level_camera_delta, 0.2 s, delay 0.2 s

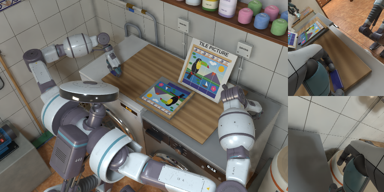R 428 1169 892, -1 100 1, 99 0 13, 37, tips 22 19 142, 23 98 144, 9 55 93. L -305 1298 1441, -4 100 5, -65 -6 75, 35, tips 23 -14 143, 25 -86 136, 9 -54 93. Base. Camera 1314, -6 73 68, 100 8 0

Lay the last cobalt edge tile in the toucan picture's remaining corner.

R501501504500500500501t499500500i500499500m500500499 L500495499494501497483t501482496i501509496m500500494 B500500500
